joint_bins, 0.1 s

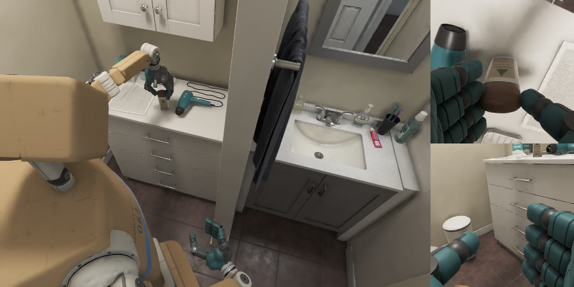R joints 11 3 39 85 -92 -36, 318 1 801, -12 99 -11, 99 11 -9, 59, tips 0 -44 180, 43 41 184, 14 41 184, -14 41 184, -43 41 184. L joints 24 64 46 -124 83 126, 453 767 1003, 10 8 -99, -92 39 -7, 45, tips 0 36 179, 43 -35 183, 14 -35 183, -14 -35 183, -43 -35 183. Torso joints 666. Camera 139 -339 1916, 34 53 -78, 87 -49 5

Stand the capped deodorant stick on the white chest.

128 128 128 128 128 128 98 128 128 128 128 128 128 128 128 128 128 128 128 128 128 128 128 128 128 128 128 128 48 128 128 128 128 128 128 128 128 128 128 128 128 128 128 128 128
